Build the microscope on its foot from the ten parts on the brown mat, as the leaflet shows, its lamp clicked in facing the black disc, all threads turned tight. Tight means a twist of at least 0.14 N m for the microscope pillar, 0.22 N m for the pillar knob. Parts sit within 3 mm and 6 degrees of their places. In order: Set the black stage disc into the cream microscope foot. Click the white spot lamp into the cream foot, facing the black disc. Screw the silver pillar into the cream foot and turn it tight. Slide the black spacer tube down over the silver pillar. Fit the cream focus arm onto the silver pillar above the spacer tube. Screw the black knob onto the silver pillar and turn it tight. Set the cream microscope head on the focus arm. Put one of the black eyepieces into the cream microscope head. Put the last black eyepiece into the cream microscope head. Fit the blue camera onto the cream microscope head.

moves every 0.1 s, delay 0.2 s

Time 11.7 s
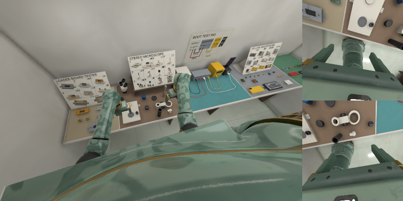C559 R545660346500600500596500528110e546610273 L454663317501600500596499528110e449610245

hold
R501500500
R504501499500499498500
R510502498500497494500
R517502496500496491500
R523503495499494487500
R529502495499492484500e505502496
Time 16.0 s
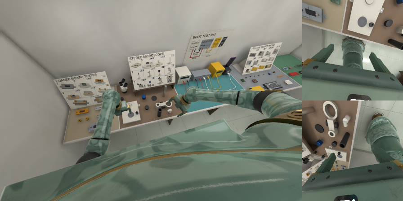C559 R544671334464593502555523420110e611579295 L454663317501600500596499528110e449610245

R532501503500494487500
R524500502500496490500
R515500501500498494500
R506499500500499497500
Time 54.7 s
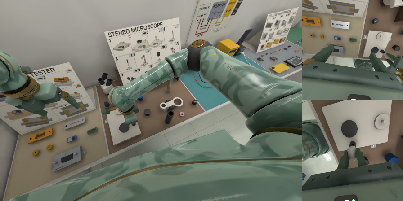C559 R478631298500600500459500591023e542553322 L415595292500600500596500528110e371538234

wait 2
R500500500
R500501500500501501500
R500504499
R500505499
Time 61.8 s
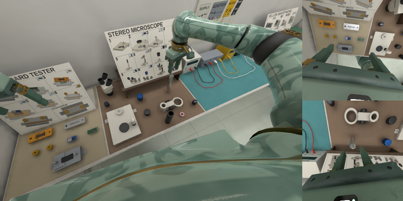C559 R534602360500600500422500437043e594545319 L398580287500600500596500528110e369533221

hold
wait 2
R500508499
R500516498
R500522498
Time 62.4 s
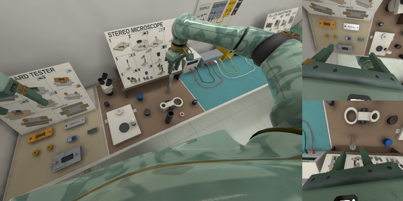C559 R534602360500600500422500437043e594546319 L398580287500600500596500528110e369533221

R500524499
R500523499
R500521499
R500517500
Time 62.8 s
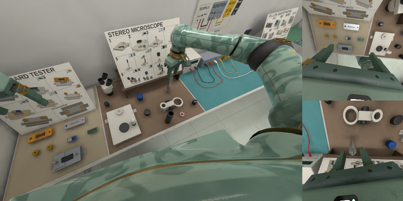C559 R534612360501600500422500437043e594551319 L398580287500600500596500528110e369533221

R500512500
R500506500
R500503500
hold
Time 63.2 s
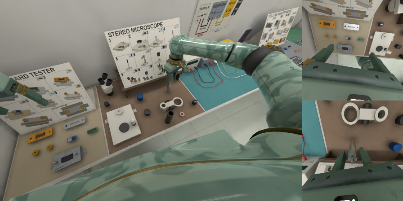C559 R534619359501600500422500437043e593555318 L398580287500600500596500528110e369533221

hold
R501499499500500500460
R501499499500500500460
R500499500500500500462
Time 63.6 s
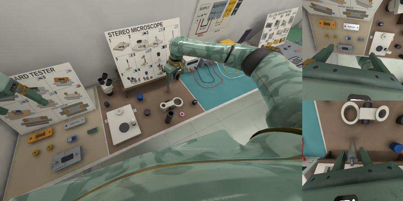C559 R534620360500600500422500437043e593555318 L398580287500600500596500528110e369533221

hold
hold
hold
hold
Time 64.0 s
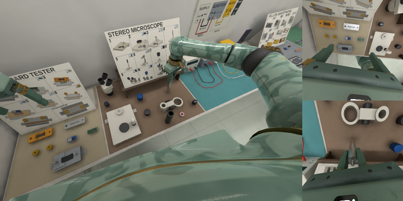C559 R534620360501600500422500437024e593555318 L398580287500600500596500528110e369533221

hold
R500499499
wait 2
R499484499500499501500
R495470497500498501500
R481467490500493500500
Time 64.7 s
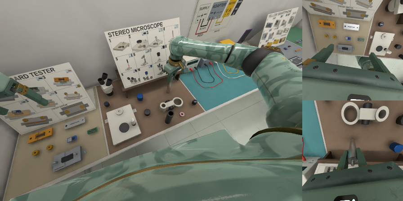C559 R534620359501600500422500437024e593555318 L398580287500600500596500528110e369533221

R467471483500488500500
R457475478500484500500 L499500499
R453481476500482500500
R452486475500481500500e467494510
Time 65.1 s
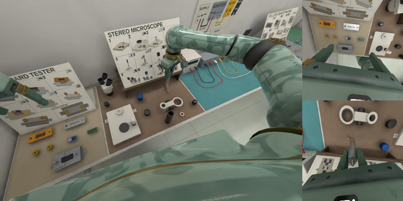C559 R526608355500600500429500429024e590550320 L398580287500600500596500528110e369533221

R452490474500481500500e464494509
R451491474500481501500e461496507
R451492474500482501500
R452493474500482500500
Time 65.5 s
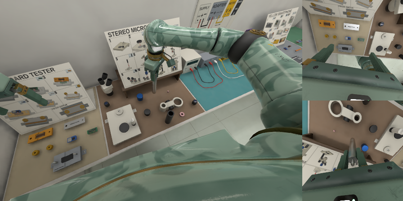C559 R505602344501600500452501412024e575547325 L398580287500600500596500528110e369533221

R452495474500481500500
R451497474500481501500
R451498474500482501500
R452500474500482500500
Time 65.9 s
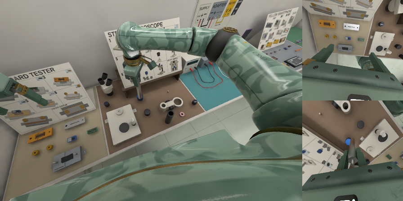C559 R484599333501600500479500402024e555546325 L398580287500600500596500528110e369533221

R453502475500482500500
R459506479500486501500
R469509483500492501500
R484512491500496501500
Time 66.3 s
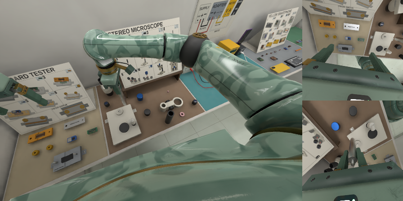C559 R462600321501600500508500400024e534548320 L398580287500600500596500528110e369533221

R495513497
R501509500
R501503501
hold
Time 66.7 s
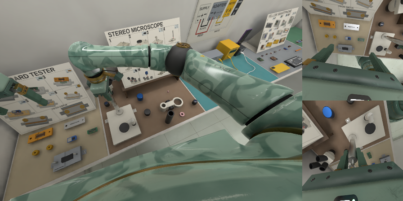C559 R453605317500600500516500401024e526552316 L398580287500600500596500528110e369533221

hold
R501499499
hold
hold
hold
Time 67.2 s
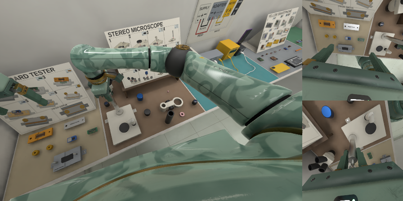C559 R454606317500600500516500401024e526553315 L398580287500600500596500528110e369533221

R501501500
R501503499
R501504499
R501504500
R501504500
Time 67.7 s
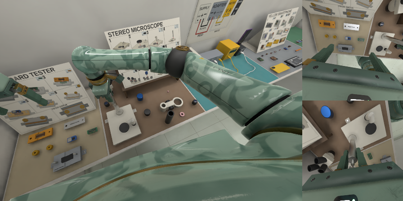C559 R454608317500600500515500401024e526554315 L398580287500600500596500528110e369533221

R500505499
R500506499
R500505499
R500503500
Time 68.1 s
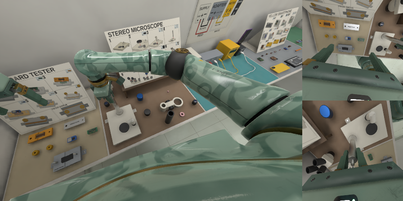C559 R454611317500600500516500401024e526555315 L398580287500600500596500528110e369533221

R500501499
hold
hold
R500502500500523501500
R500502500500547500500
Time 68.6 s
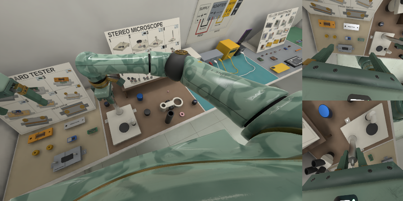C559 R454612317501600500515500401024e526556315 L398580287500600500596500528110e369533221

R500502499500555500500
R500502499500555500500
R500502499500555500500e500488502
R500502499500556500500
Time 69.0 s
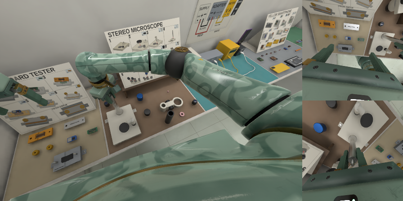C559 R454612317500600500461500408024e526554315 L398580287500600500596500528110e369533221

R500502499500556500500
R500502499500555500500
R500502499500556500500
R500502499500555500500
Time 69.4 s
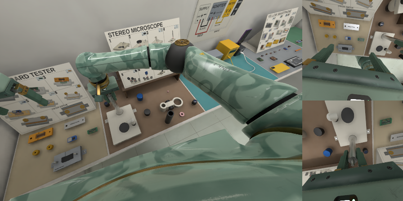C559 R454612317500600500406500467024e526549316 L398580287500600500596500528110e369533221

R500502500500555499500e497486500
R499502500500555499500
R500502500500555499500
R500502500500556499500
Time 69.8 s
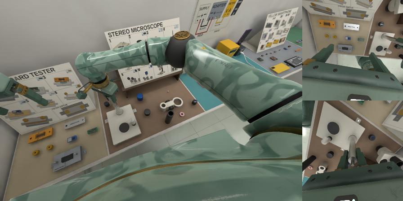C559 R453612317500600500413500549024e525543317 L398580287500600500596500528110e369533221

R500502500500555499500
R500502500500555499500e494486496
R500502500500556499500
R500502500500556499500
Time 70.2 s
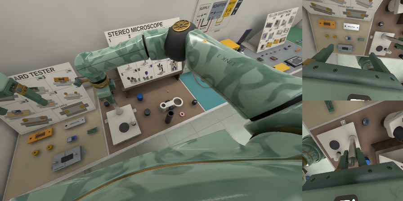C559 R453612317500600500478500598024e523538316 L398580287500600500596500528110e369533221

R500502500499555500500
R500502500499555500500e493486495
R500502500499555500500e496492497
R500502500499556500500e497499499
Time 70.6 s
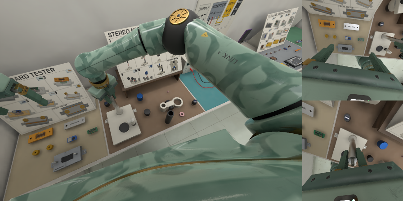C559 R453612317500600501558500581024e521532315 L398580287500600500596500528110e369533221

R500502500499555500500e500501500
R500502500499555500500e499502500
R500502500499555500500e500502500
R501502500499556500500e500500500
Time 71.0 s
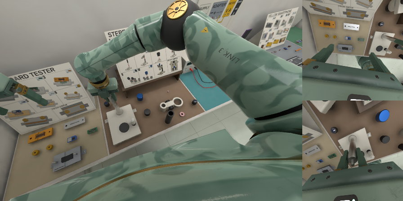C559 R453612317500600501598500521024e520529314 L398580287500600500596500528110e369533221

R501502499499555500500
R500502499499551500500
R500502500500532500500
R500502500500512500500
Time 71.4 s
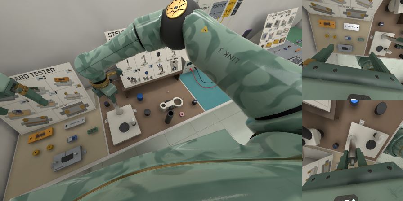C559 R454612317500600501574500433024e519527313 L398580287500600500596500528110e369533221

hold
hold
R500499500
hold
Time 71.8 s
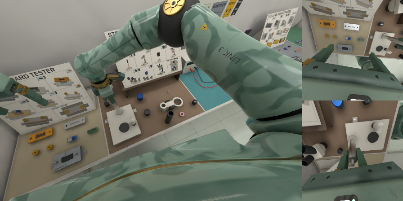C559 R454612317500600500552500415024e518526312 L398580287500600500596500528110e369533221

hold
hold
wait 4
R500501499500476500512
R500502499500452500500
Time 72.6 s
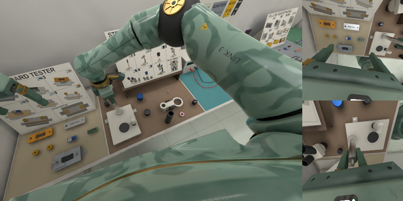C559 R454612317500600500552500415024e518525312 L398580287500600500596500528110e369533221

R501502499500444500500
R501501500500444500500
R500500500500443500500
R500500499500444500500
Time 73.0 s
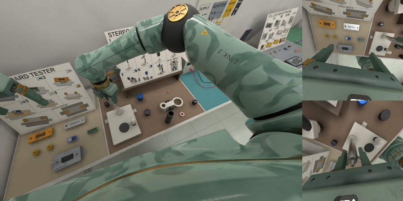C559 R454613317500600500594500467036e521531314 L398580287500600500596500528110e369533221

R500500499500444500500
R500500499500443500500e503512502
R501500500500444500500
R501500500500444500500
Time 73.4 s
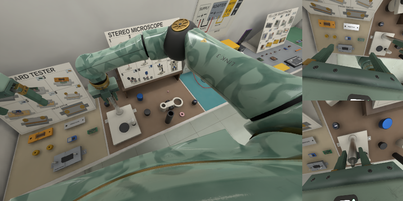C559 R454613317500600500586500551036e523538316 L398580287500600500596500528110e369533221

R500499500500443500500
R500500499500443500500
R500500499500444500500
R500500500500444500500
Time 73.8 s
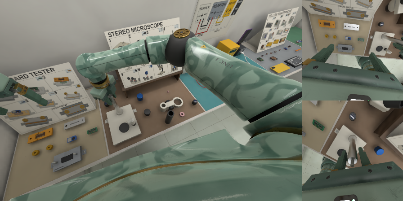C559 R454613317500600500517500599036e525543316 L398580287500600500596500528110e369533221

R501499500500443500500
R501500500500444500500
R500500500500444501500e501508499
R500500500500444501500
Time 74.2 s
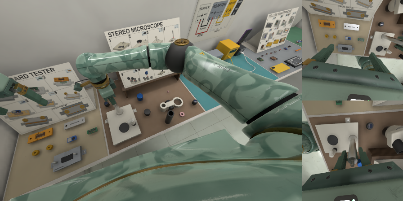C559 R454613317500600500445500583036e526549316 L398580287500600500596500528110e369533221

R500500499500443500500
R500499499501444500500
R501499499501444501500
R501500500500443500500
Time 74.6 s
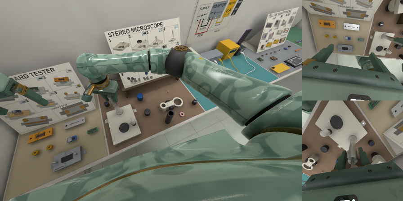C559 R454613317500600500400500501036e526553315 L398580287500600500596500528110e369533221

R500500500500443500500
R500500500500444500500
R500500500500444500500
R500499499500444500500
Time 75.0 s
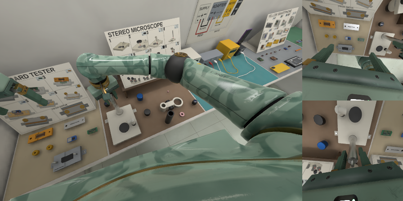C559 R454613317500600500434500425036e526558314 L398580287500600500596500528110e369533221

R500499499500443501500
R500500500500447501500
R501500500500468500500
R501500499500489500500
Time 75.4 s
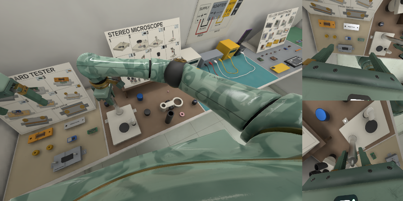C559 R454613317500600500504500400036e526562313 L398580287500600500596500528110e369533221

R500500499
hold
R500499500500501500464
R500499500500505500500
R500500500500512500500
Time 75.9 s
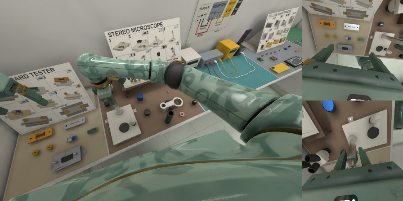C559 R454613317500600500533500405036e526564312 L398580287500600500596500528110e369533221

R500500500500529500500
R500500500500545500500
R500500500500553500500
R500500500500554500500
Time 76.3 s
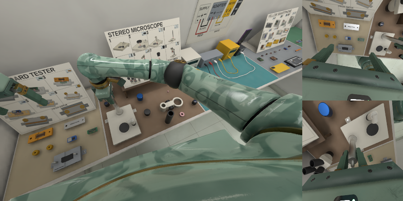C559 R454613317500600500510500401024e526563313 L398580287500600500596500528110e369533221

R500500500500555499500
R500500500500554499500
R500500500500554500500
R500500500500554500500
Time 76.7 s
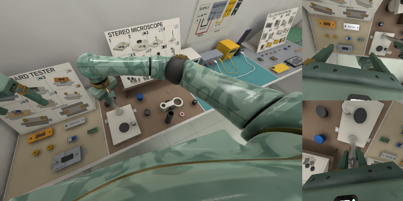C559 R454613317500600500434500425024e526559314 L398580287500600500596500528110e369533221

R500500500500554499500
R500500500500554500500
R501500500499554500500
R500500500499554500500
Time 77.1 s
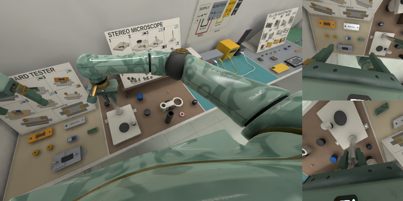C559 R454613317500600501400500498024e526555315 L398580287500600500596500528110e369533221

R501500500499554500500e498486502
R501500500499554500500
R500500500500555500500
R501500500500554500500
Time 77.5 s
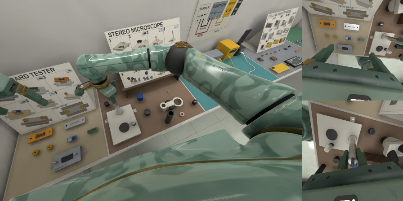C559 R454613317500600501431500573024e526550316 L398580287500600500596500528110e369533221

R501500500499554500500
R501500500499554500500
R501500499500554500500
R500500499500554500500
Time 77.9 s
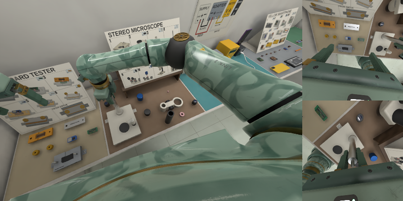C559 R454613317500600500508500600024e525545316 L398580287500600500596500528110e369533221

R500500499500554500500
R501500499500554500500
R501500499500554500500e495484498
R500500499500554500500
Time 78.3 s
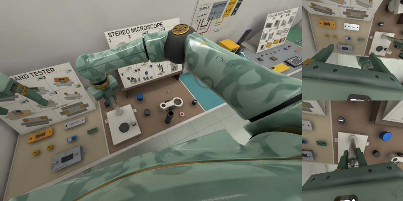C559 R454613317500600500579500561024e523540316 L398580287500600500596500528110e369533221

R500500499500554500500
R500500499500554500500
R500500499500554500500
R500500499500550500500
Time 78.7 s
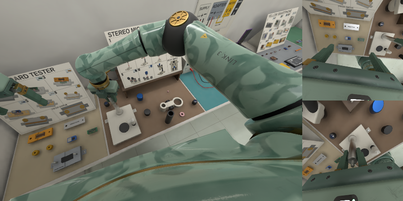C559 R454613317500600500598500483024e521533315 L398580287500600500596500528110e369533221

R500500499500531500500
R500500499500511500500
hold
hold
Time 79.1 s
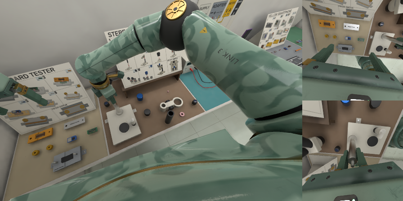C559 R454613317500600500566500425024e520528313 L398580287500600500596500528110e369533221

R500500499500476500511
R500500500500453500500e505511504
R500500500500445500500
R501499500500445500500
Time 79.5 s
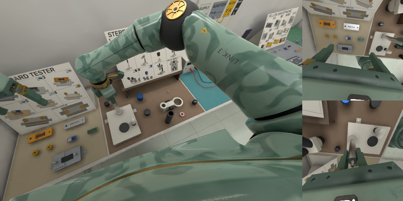C559 R454613317500600500574500433033e520529313 L398580287500600500596500528110e369533221

R501499500500445500500
R500500501500445500500
R500500500500446500500
R501500500500445500500
